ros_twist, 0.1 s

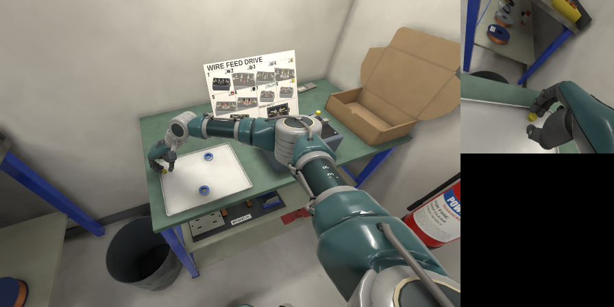R 624 36 877, -1 0 -100, 42 91 -1, 20, tips 15 30 124, 24 65 125, 6 65 125, -10 40 65, -22 39 59. Camera 129 -31 1443, 63 -24 -74, -36 -93 0

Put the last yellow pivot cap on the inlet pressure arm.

twist: {linear: {x: -0.015, y: -0.025, z: 0.005}, angular: {x: 0.00, y: 0.00, z: 0.00}}
gripper: {position: 0.020}
thumb: {thumb_x: 0.000, thumb_y: 0.000, thumb_z: 0.000}
index: {index_x: 0.000, index_y: 0.000, index_z: 0.000}
middle: {middle_x: 0.000, middle_y: 0.000, middle_z: 0.000}
ring: {ring_x: 0.000, ring_y: 0.000, ring_z: 0.000}
little: {little_x: 0.000, little_y: 0.000, little_z: 0.000}
